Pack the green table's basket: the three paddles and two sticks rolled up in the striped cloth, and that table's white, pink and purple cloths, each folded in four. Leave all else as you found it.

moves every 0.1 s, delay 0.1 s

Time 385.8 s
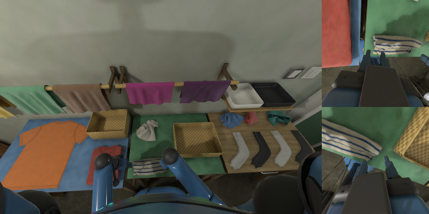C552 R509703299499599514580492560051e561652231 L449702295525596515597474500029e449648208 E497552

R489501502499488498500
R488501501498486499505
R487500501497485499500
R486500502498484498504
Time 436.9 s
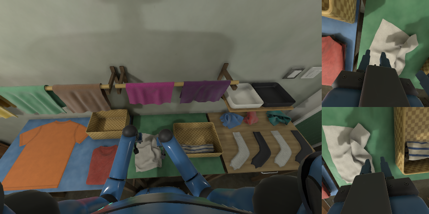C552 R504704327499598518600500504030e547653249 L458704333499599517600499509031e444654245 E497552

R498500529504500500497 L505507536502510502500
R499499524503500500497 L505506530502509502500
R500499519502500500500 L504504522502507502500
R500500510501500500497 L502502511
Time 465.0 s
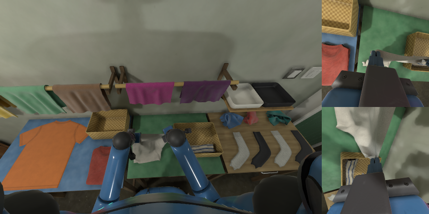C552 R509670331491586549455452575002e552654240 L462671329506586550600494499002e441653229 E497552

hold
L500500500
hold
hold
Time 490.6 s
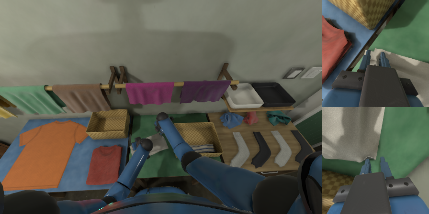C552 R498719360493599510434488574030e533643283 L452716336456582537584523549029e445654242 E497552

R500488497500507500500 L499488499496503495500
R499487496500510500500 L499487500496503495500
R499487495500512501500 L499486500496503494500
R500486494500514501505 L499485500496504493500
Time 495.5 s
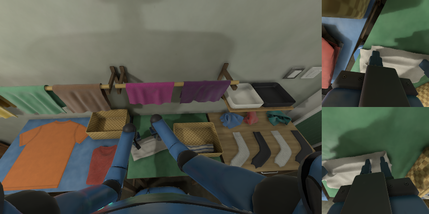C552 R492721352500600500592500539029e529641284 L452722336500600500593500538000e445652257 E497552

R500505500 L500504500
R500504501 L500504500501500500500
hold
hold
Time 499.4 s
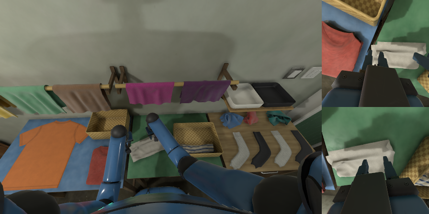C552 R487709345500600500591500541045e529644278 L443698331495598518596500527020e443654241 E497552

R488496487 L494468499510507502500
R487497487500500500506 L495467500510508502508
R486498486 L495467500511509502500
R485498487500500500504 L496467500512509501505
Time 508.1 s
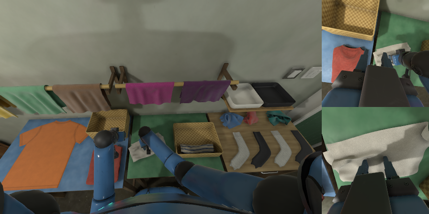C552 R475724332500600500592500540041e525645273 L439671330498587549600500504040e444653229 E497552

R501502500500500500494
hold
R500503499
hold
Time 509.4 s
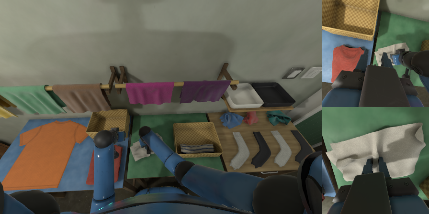C552 R475724332500600500592500539022e525645273 L439671330498587549600500504040e444653229 E497552

hold
hold
hold
R501503499500500500494
hold
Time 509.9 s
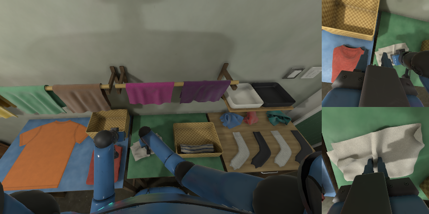C552 R475724332500600500592500539017e525645273 L439671330498587549600500504040e444653229 E497552

hold
R501502500
R501502500499500500495
hold
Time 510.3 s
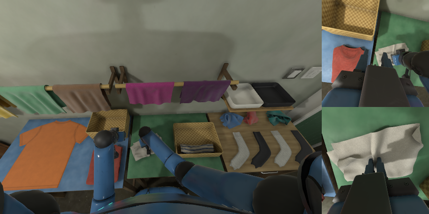C552 R475724332500600500592500539012e526645273 L439671330498587549600500504040e444653229 E497552

R500503499
hold
R500502499500500500495
hold
hold
R501503499
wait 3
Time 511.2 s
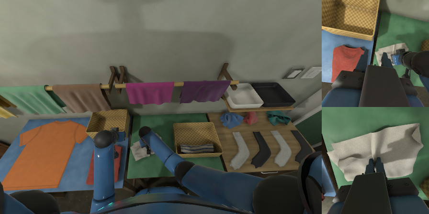C552 R475724332500600500592500539010e525645273 L439671330498587549600500504040e444653229 E497552

hold
R500495500
R501490499
R500486499
R500482500
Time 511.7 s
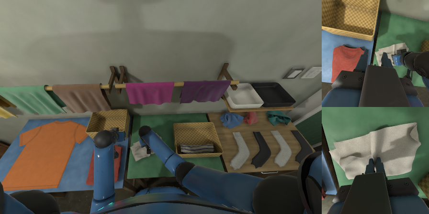C552 R476721331500600499592501539010e526645272 L439671330498587549600500504040e444653229 E497552

R500479500
R500479500
R500479500500500499500
R501478500
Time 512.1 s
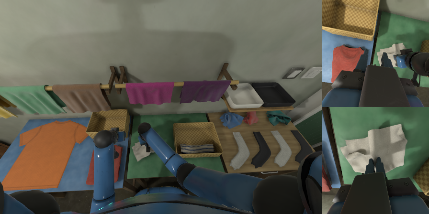C552 R475712331500600500592500539010e527646271 L439671330498587549600500504040e444653229 E497552

R501477501501501500500
R503476502502503501500
R505475503503505501500
R506474504503506501500
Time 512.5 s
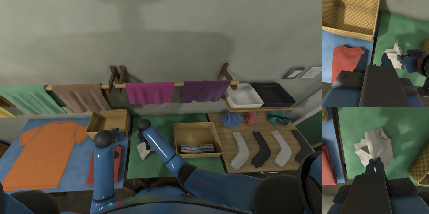C552 R477702332499600502593500536010e528647270 L439671330498587549600500504040e444653229 E497552

R507475504503506501500
R507477504504506501500
R505481504504505501500
R504485504503504501500
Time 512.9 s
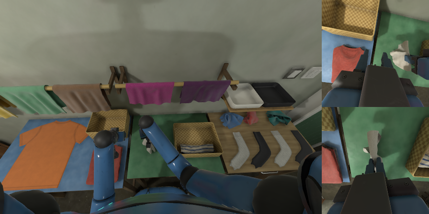C552 R479691334498600508596500527010e530648268 L439671330498587549600500504040e444653229 E497552

R502492502
R501498500500501500500
R500500500
hold
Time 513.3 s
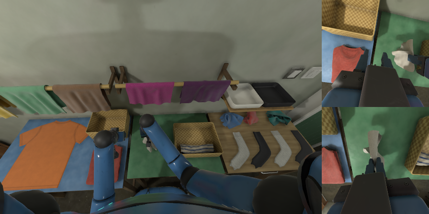C552 R480688334497599510597500524010e531648268 L439671330498587549600500504040e444653229 E497552

hold
hold
hold
hold
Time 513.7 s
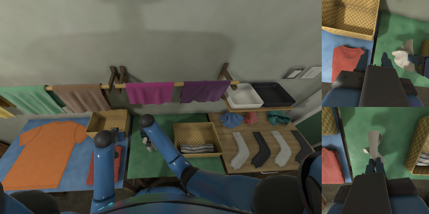C552 R480688334497599510597500524010e531648268 L439671330498587549600500504040e444653229 E497552

hold
hold
hold
hold
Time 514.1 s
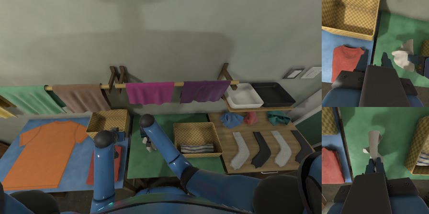C552 R480688334497599510597500524010e531648268 L439671330498587549600500504040e444653229 E497552

R504495502502501500500
R509489504504503500500
R513486506505505500500
R514484506506505500500
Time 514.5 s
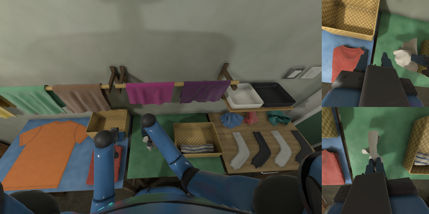C552 R483685336498599514598499521010e532648267 L439671330498587549600500504040e444653229 E497552

R515482507507505501500
R516481508507506501500
R517481508507506501500
R518482508507506501500
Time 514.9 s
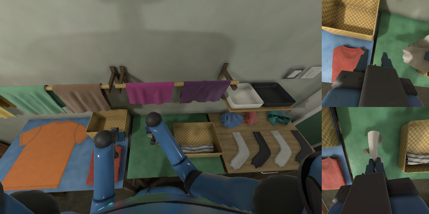C552 R490677339498597524599499512009e534649265 L439671330498587549600500504040e444653229 E497552

R519484509506505501500
R519486509505504500500
R519489508504503500500
R519492508502502500500
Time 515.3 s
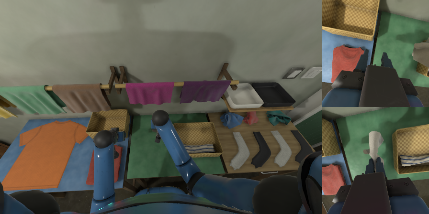C552 R498670343499594533600499505009e537650264 L439671330498587549600500504040e444653229 E497552

R520495508501501500500
R522497507
R524498507
R525498508
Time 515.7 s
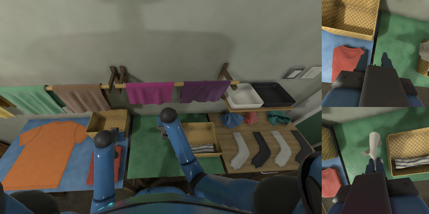C552 R508668346499594534600500504009e540651263 L439671330498587549600500504040e444653229 E497552

R526498508
R526499507
R525499506
R524499506
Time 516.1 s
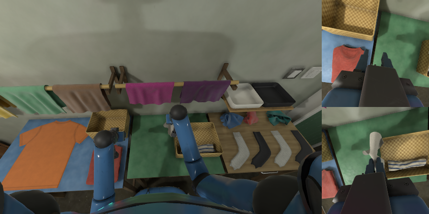C552 R519668349499594534600500504009e543651263 L439671330498587549600500504040e444653229 E497552

R521499505
R518500504
R515504503499500500500
R513510502497500501500
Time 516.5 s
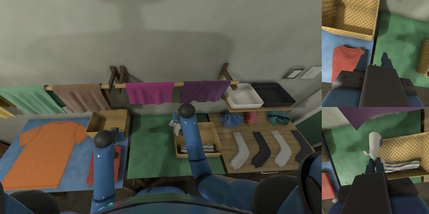C552 R528668351499594534600500504009e546651264 L439671330498587549600500504040e444653229 E497552

R511517501496499502500
R510522501495499503500
R509524500493499503500
R508524501493499503500
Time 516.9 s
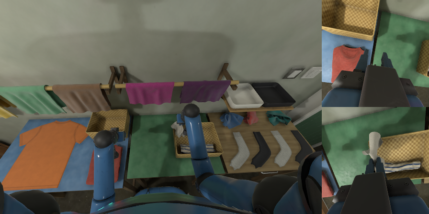C552 R533676352495596527600504505009e547651263 L439671330498587549600500504040e444653229 E497552

R507524501494499504500
R507522501494499506500
R507521501494499507500
R507521501495499507500
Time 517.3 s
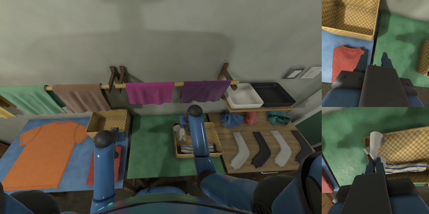C552 R536685352488598518599511505009e549651265 L439671330498587549600500504040e444653229 E497552

R509520500496499506500
R511519500497499506500
R512518500497499507500
R514517501497499507500
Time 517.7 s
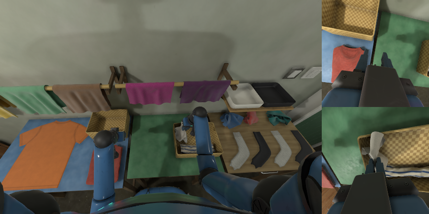C552 R541696352477597510597523506009e551650267 L439671330498587549600500504040e444653229 E497552

R515516501498499506500
R515516500498500506500
R515516500498500506500
R515515501498499506500
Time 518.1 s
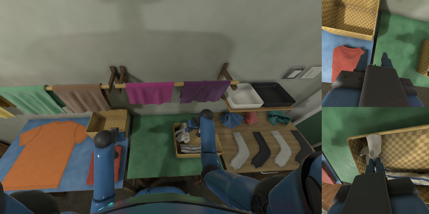C552 R547703352467594506594533506009e554650269 L439671330498587549600500504040e444653229 E497552

R514515501498499506500
R513515500498500506500
R513514500498500505500
R513514501498500505500
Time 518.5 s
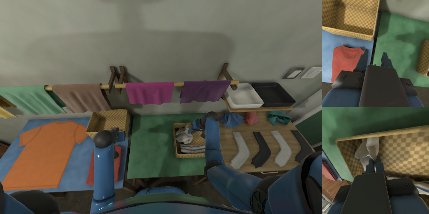C552 R554710353458590503590542505009e558648273 L439671330498587549600500504040e444653229 E497552

R512514501499500506500
R513514500499500506500
R513514501499500506500
R512513501500500505500
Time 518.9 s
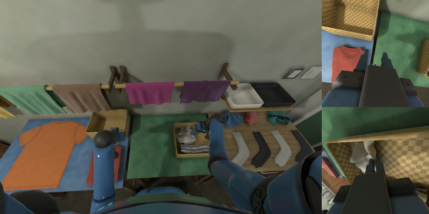C552 R559717353449586501586551505009e563646279 L439671330498587549600500504040e444653229 E497552

R508507500500500503500
R503502500
hold
hold
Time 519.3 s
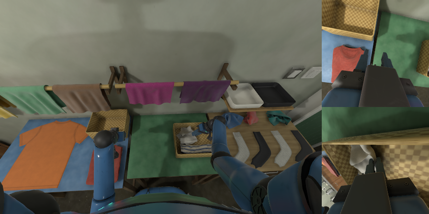C552 R562720353446584501584554505009e566643282 L439671330498587549600500504040e443653229 E497552

hold
hold
hold
R504500499500501499500
R508500499499502497500
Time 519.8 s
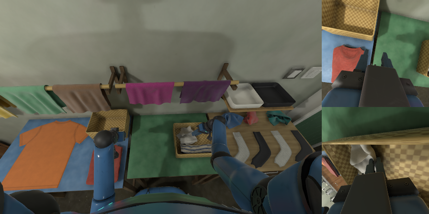C552 R562720353446584501584554505009e566643282 L439671330498587549600500504040e444653229 E497552

R510500498499503496500
R512499498499503495500
R514500498499503495500
R515500499499503495500
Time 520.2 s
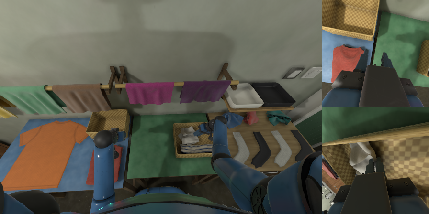C552 R566720352451587502587549500009e566644281 L439671330498587549600500504040e444653229 E497552

R515500500499503494500
R515500500499503493500
R515500500500503493500
R516500501501502492500
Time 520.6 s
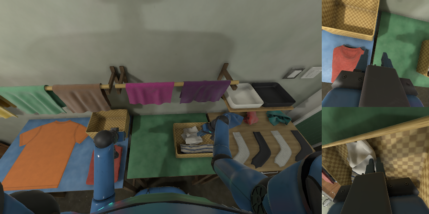C552 R573720352459591503591541495009e567644280 L439671330498587549600500504040e444653229 E497552

R518500501502502490500
R519500501503502489500
R518500500503502489500
R517499501502502490500
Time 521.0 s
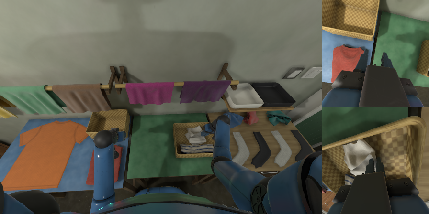C552 R580720352470595506595530493009e566646277 L439671330498587549600500504040e444653229 E497552

R514500500501501492500
R510500500501501494500
R505500501501501496500
hold
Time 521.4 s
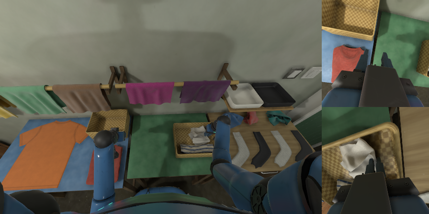C552 R587720352485598509598516491009e565647275 L439671330498587549600500504040e444653229 E497552

hold
hold
R501500499500500500506
R501500499500500501510
R501499500500500501507
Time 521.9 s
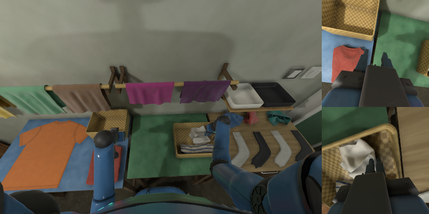C552 R587720353486599510598515491009e565647275 L439671330498587549600500504040e444653229 E497552

R502499500500500500516
R502499500
R501499500500500500521
R501499500
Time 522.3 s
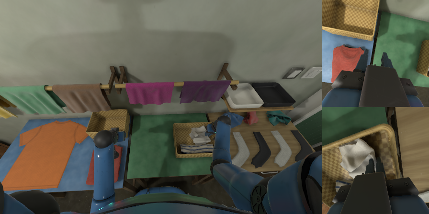C552 R588720353485598510598515491009e565647275 L439671330498587549600500504040e444653229 E497552

R501498500500500500520
R501494500500500499500
R501489500
R501485499501500498500
